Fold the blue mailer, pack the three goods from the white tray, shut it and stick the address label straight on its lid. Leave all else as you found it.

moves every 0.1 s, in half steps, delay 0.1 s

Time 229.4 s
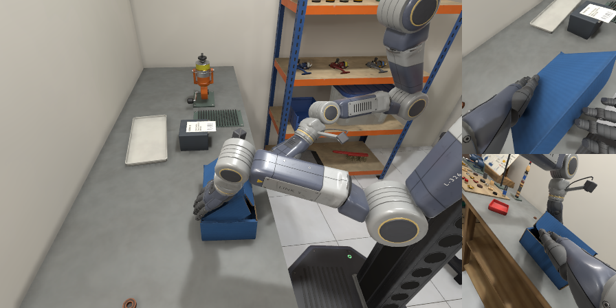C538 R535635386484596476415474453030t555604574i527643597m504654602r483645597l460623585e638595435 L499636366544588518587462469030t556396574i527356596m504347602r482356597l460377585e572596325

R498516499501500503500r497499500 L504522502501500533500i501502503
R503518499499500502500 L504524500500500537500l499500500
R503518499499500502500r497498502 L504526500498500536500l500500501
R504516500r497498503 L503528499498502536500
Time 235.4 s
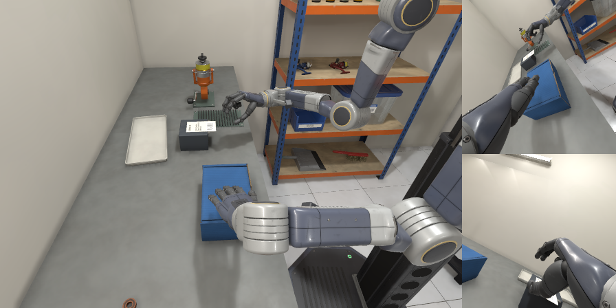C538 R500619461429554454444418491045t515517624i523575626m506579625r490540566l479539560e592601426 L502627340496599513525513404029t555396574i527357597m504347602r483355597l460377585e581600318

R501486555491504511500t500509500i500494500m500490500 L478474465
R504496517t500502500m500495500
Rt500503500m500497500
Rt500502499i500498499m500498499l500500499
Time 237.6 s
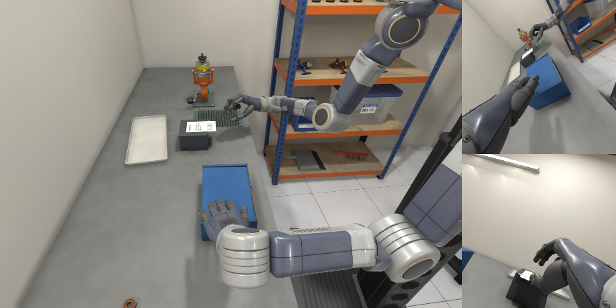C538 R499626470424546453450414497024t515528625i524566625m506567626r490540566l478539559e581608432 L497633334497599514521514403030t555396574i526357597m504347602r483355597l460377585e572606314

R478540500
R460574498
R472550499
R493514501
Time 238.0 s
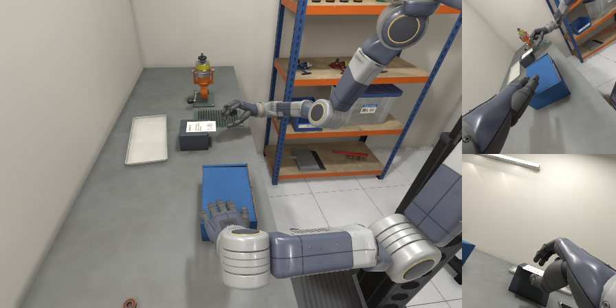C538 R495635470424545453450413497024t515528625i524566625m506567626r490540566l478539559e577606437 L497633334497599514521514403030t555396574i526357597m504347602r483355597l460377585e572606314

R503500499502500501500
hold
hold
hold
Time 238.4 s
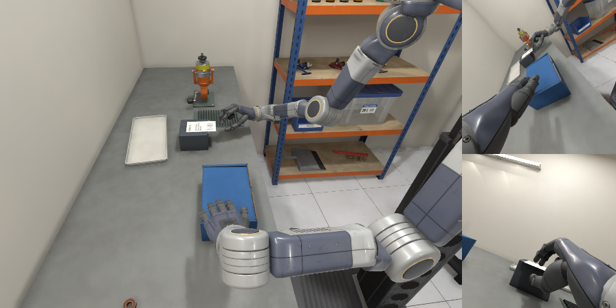C538 R494637470424545453450413497024t515527625i524566625m506567626r490540566l478539559e576605438 L497633334497599513521514403030t555396574i526357597m504347602r483355597l460377585e573606314

R481500498
R464498498500498500500
R461496499
R467498497
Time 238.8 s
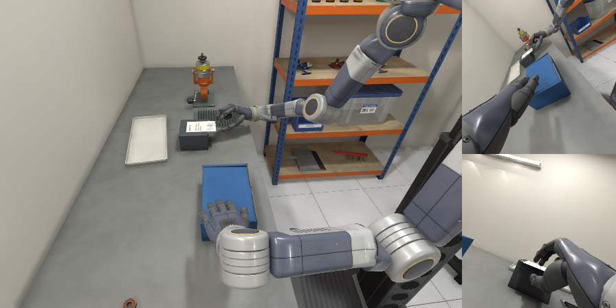C538 R489637470424545453450413496024t515527625i524566625m506567626r490540566l478539559e573604440 L497633334497599513521514403030t555396574i526357597m504347602r483355597l460377585e572606314

R473498497
R481498498 L503498499
R492498499
hold
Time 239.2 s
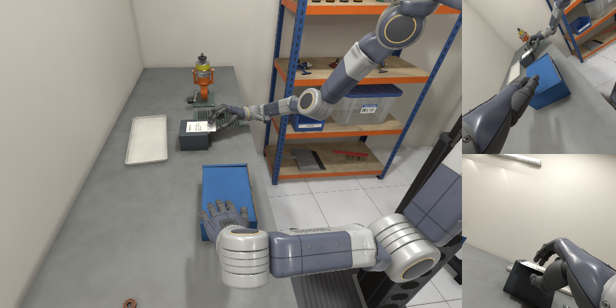C538 R483637470425545452450413496024t515527625i524566625m506567626r490540566l478539559e570601444 L497633334497599513521514403030t555396574i526357597m504347602r483355597l460377585e572606314

hold
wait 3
R503496499
hold
hold
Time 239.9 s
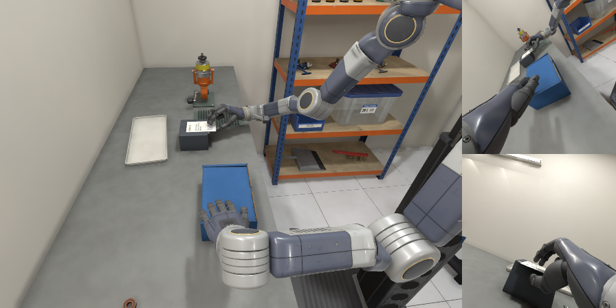C538 R483637470425545453450413496024t515527625i524566625m506567626r490540566l478539559e570601444 L497633334497599513521514403030t555396574i526357597m504347602r483355597l460377585e572606314

hold
Rt500506500i500496501m500494500
hold
Rt500506500i500495500m500494500
Rt500505499i500493499m500494499
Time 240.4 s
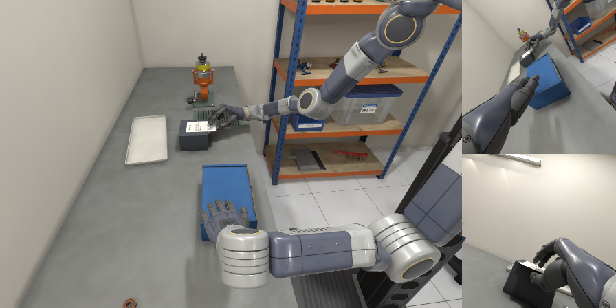C538 R483637470425545453450413496014t515532625i524563626m506561626r490540566l478539559e570601443 L497633334497599513521514403030t555396574i526357597m504347602r483355597l460377585e572606314

Rt500505500i500493500m500494500
Rt500504500i500494500m500494500
Rt500504500i500494500m500495500
Rt500502499i500498499m500498499
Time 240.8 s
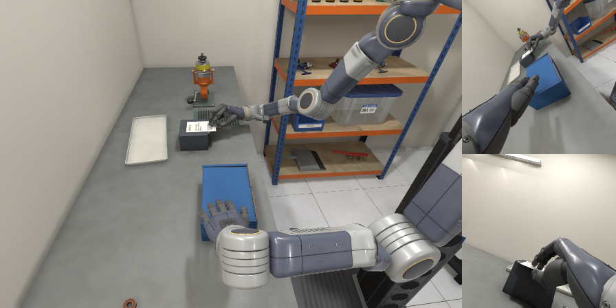C538 R483637470425545453450413496004t515537625i524555626m506556626r490540566l478539559e570601444 L497633334497599513521514403030t555396574i526357597m504347602r483355597l460377585e572606314

Rt500507497i499497498m500496497r500500499
Rt501512496i499496498m499493496r500500497l501500497
Rt501513496i499495498m499491496
Rt501511496m499491496r500500497
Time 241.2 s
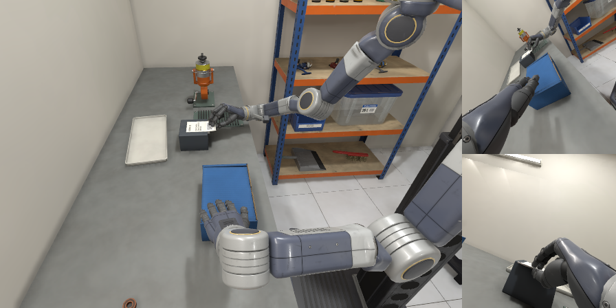C538 R483636470424545453451413496000t516540624i523552625m506556626r490540564l479539557e570601444 L497633334497599513521514403030t555396574i526357597m504347602r483355597l460377585e572606314

Rr500500497l501501497
Rt501509496
Rr500500497l500501498
R504492500t501509497m500491495r500501497l500500498
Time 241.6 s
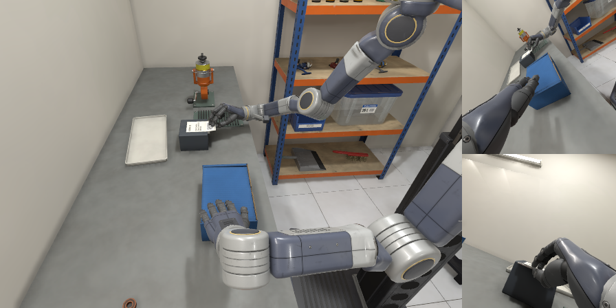C538 R483636470424545452451413496000t515541623i523552625m506556626r490540561l479540554e570601444 L497633334497599514521514403030t555396574i526357597m504347602r483355597l460377585e572606314

R508472501l500500498
R515454500
R522444500t501510497i498494498m499494498r500501498l500501499
R524438499t501505498i499496498m499498499
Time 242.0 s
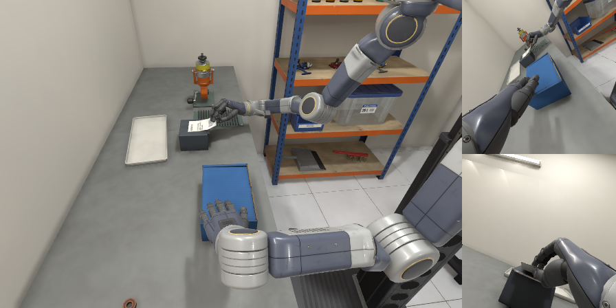C538 R484630470425546453450413496000t515541623i523552625m507552624r490541558l479540552e571603439 L497633334497599513521514403030t555396574i526357597m504347602r483355597l460377585e572606314

R524432499t501506498m499497499l500501499
R523436482497500501500t501507497r499501499l500501499
R522444453495502502500t501508497i499495498
R519460425494502504500t501509497m500496498r500502499
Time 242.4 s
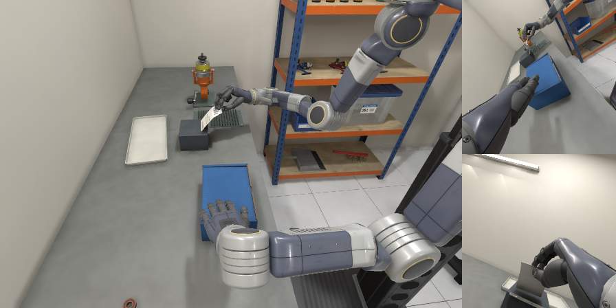C538 R489616467424545453450413497000t515541623i523552624m506553624r490542556l478541551e576606432 L497633334497599513521514403030t555396574i526357597m504347602r483355597l460377585e572606314

R513478408495502507500t502510497i499494498m500495498
R509488397495504507500
R509490397493504506500i498494498
R509492397493502506500t501511496
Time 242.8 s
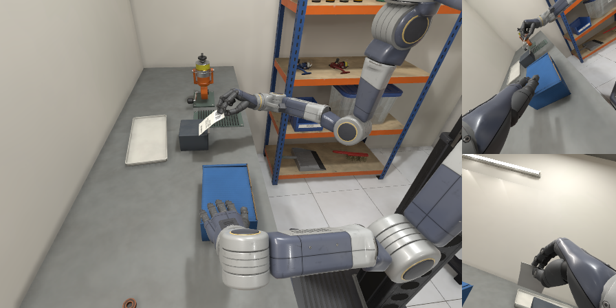C538 R492611446422541453453412502000t515541624i524551624m506552625r490543556l478542551e596611422 L497633333497599514521514403030t555396574i526357597m504347602r483355597l460377585e572606314

R510494395493502506500
R512496396493504506500
R515500398493504506500
R517504399492504503500
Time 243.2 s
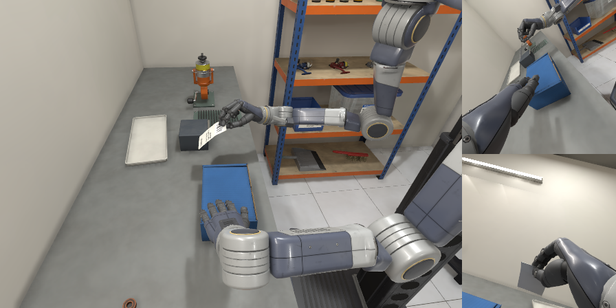C538 R494609423419535453457410507000t515541624i523552625m506552625r490543556l478542551e618612431 L497633334497599513521514403030t555396574i526357597m504347602r483355597l460377585e572606314

R520506398492504503500
R520508413494504504500
R514506436e505500489
R511504453498500504500e502502481
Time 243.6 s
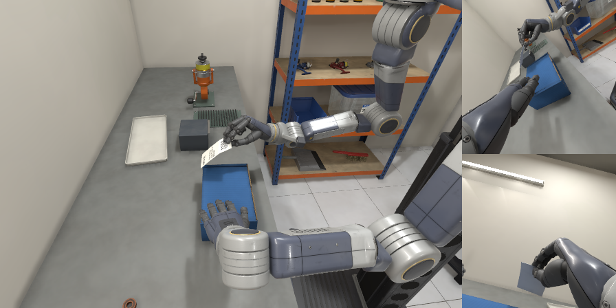C538 R497611402417532453459410512000t515541624i523552625m506552625r490543556l478542551e625610435 L497633333497599514521514403030t555396574i526357597m504347602r483355597l460377585e572606314

R512502457497500503500e503502473
R513504455497500503500e504500465
R511504453497502503500e504498460
R513504449i499493497e504498460
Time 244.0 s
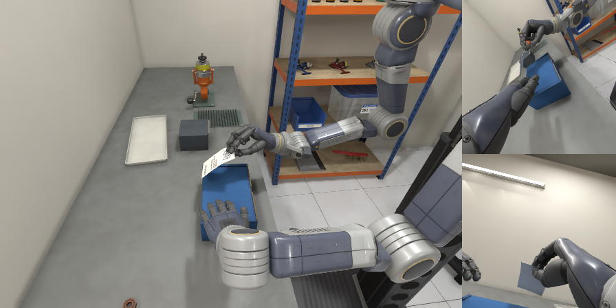C538 R499612393416529454461409515000t515541624i523552625m506552625r490543556l478542551e626610429 L497633334497599513521514403030t555396574i526357597m504347602r483355597l460377585e572606314

R513506449497500503500e504496460
R512504451497500503500e501496461
R509500469e502498475
R505500489
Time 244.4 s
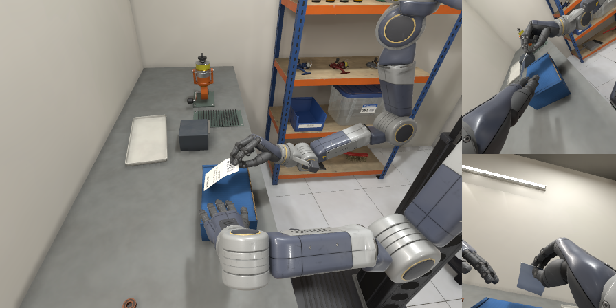C538 R502613382415527454462409517000t515541624i523551624m506552625r490543556l478542551e627609420 L497633333497599514521514403030t555396574i526357597m504347602r483355597l460377585e572606314

hold
hold
hold
hold
hold
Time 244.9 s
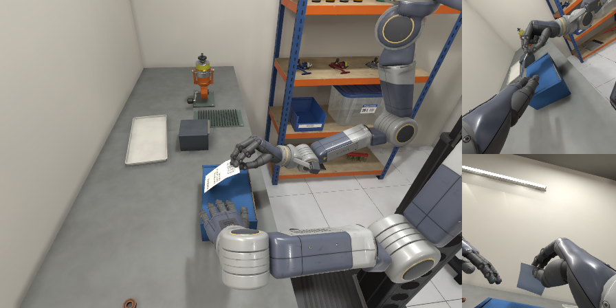C538 R502613381416527454462409517000t515541624i523551624m506552625r490543556l478542551e627609419 L497633333497599514521514403030t555396574i526357597m504347602r483355597l460377585e572606314

R503498503
hold
hold
R505506504513496501500
R507510505522494500500e503498499
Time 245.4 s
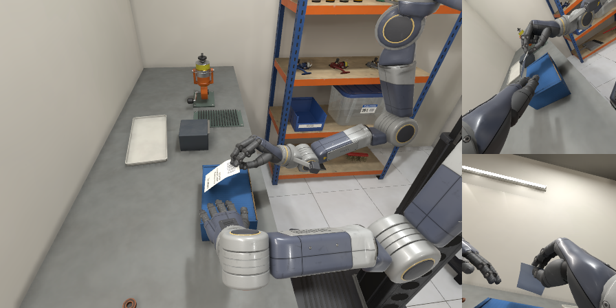C538 R502613381416527454462409517000t515541624i523551624m506552625r490543556l478542551e627609419 L497633333497599514521514403030t555396574i526357597m504347602r483355597l460377585e572606314

R505506504515496500500e502498496
R503504503
hold
hold
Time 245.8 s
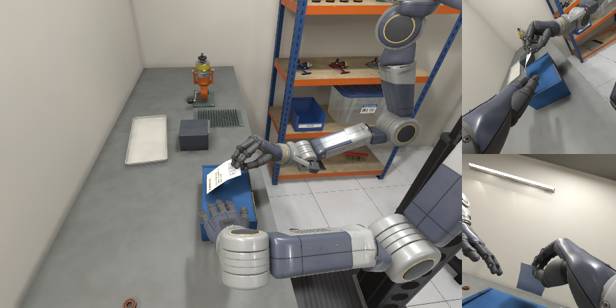C538 R503615382417532454462408506000t515541624i523551624m506552625r490543556l478542551e628609419 L497633333497599514521514403030t555396574i526357597m504347602r483355597l460377585e572606314

hold
R503512499
R501526498e490500487
R500526500e489500485
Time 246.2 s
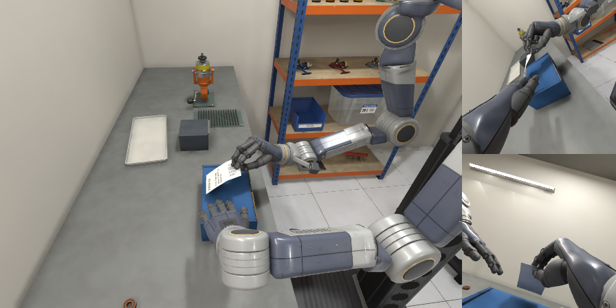C538 R503616382417532454462408506000t515541624i523551624m506552625r490543556l478542551e627609419 L497633333497599514521514403030t555396574i526357597m504347602r483355597l460377585e572606314

R502522501e494500489 L501500507502500501500
R508522501499500493500e504496484 L497510542508500501500
R514524502500500485500e516492478 L491522581516498503500
R516528503501500483500e518492479 L491530596522498505500
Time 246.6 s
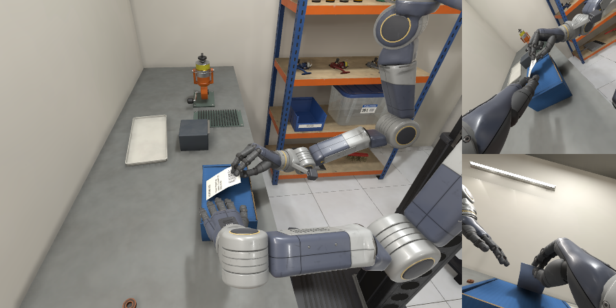C538 R503622382418533454460409506000t515541624i523551624m506552625r490543556l478542551e627608415 L497634337496599516521517404030t555396574i526357597m504347602r483355597l460377585e573606315

R513528501501500483500t502511497i498492497m500496499e512494488 L495534589522498505500
R508518501500500489500 L499534554514500504500
L501532518
R502500501 L501530503
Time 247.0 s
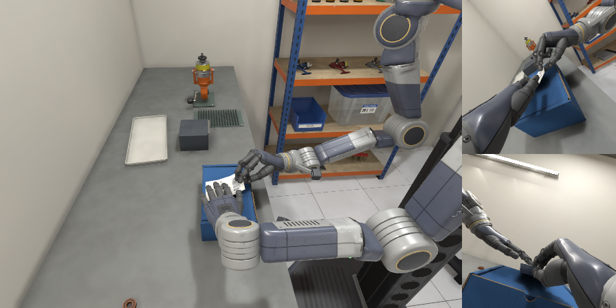C538 R505628382422542454450414506000t515541624i523551625m506553626r490543556l478542551e630607412 L495641355494595529521530407030t555396574i526357597m504347602r483355597l460377585e575608319

L502530501
L502530501
L502528501
L503520499
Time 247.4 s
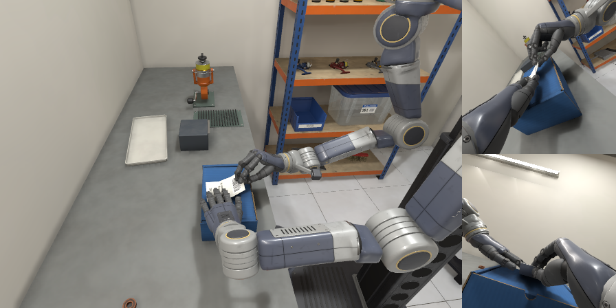C538 R505628382422543454449414506000t515540624i523551625m506552626r490543556l478542551e630607412 L495648356493595530521531407031t555396574i527355595m504346601r483355597l460377585e576608319

Rt503513495i498491496m499494497 Li500502503r500501502
Lr500501502
L504508502i501504505
Rt502510497i498493498m500496498 Li501505506r500503503
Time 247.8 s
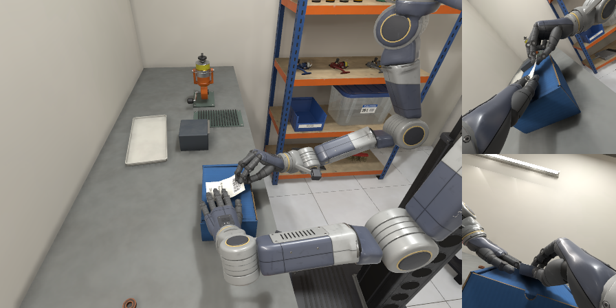C538 R505628382422543454450414506000t515540624i524551625m506552625r490543556l478542551e630607412 L495649355493594532520533408033t555396574i527352591m505344598r483353595l460377585e576608319

Rt501503499i499498499m500499499 Li501505507m499503504
Rt500499500i500501500m500501500 Li501506507r499503504
Rt500498500i500503500m500503500 Li500508509m499504505
Rt500498499i500504500m500504500 Li500508509m499505506r499504505
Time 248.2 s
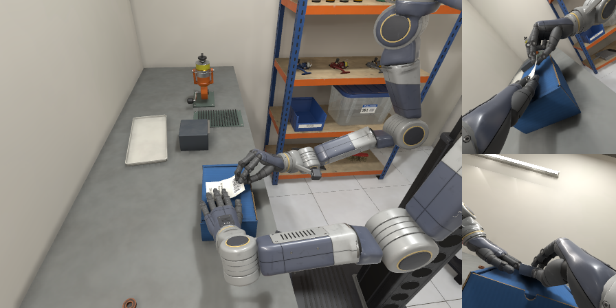C538 R505628382422543454450414506000t515538625i524551625m506552625r490543556l478542551e630607412 L495649355492594533520534408033t555396574i527353593m505344599r483354596l460377585e576608319

Rt501498499i500505500m500505500 Li500508509m499505507
Rt501494499i500509500m500509500r500498504l500499504
Rt501494499i500508500l500499503 Lm499504505r500503503
Rt502495499r500498507l501498505 Li500507508m499504505
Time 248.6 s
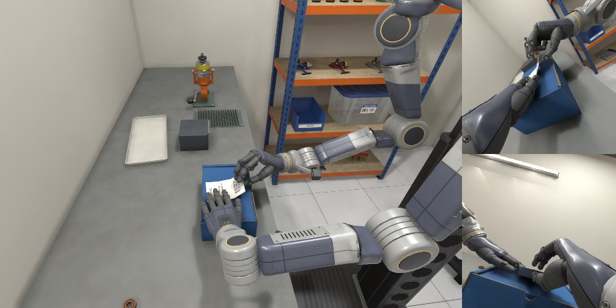C538 R505628382422543454450414506011t514532625i524557625m506559625r490543557l478541552e630607412 L495649356492594533520534408031t555396574i527356596m504345601r482355597l460377585e576608319

Rr500499504l500500503 Li500507508m499505506r500502502
Rt502501500i500501501r500500504l500500503 Lr500503503
Rr500500502l500500502 Li499506507m499505505
Rt502504500r500500502 Li499507507
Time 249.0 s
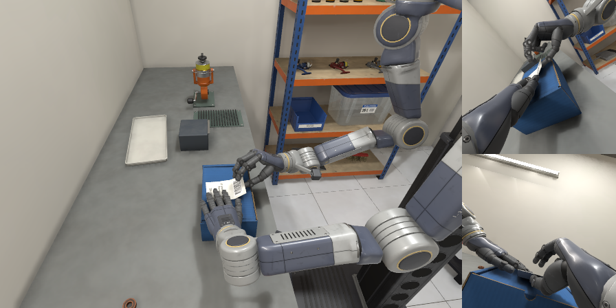C538 R505628382422542454450414506023t514525624i524563625m506563625r490541563l478540556e630607412 L495649356492594533520534408030t555396574i527356597m504346602r482355597l460377585e576608319

Rr500500502l500500501 Li499508507m499505505
Rt502504500l501500501 Li499508507m500504503r500502502
R506498501t502504500r500499501 Li499506505
R527496503 Lm500503502
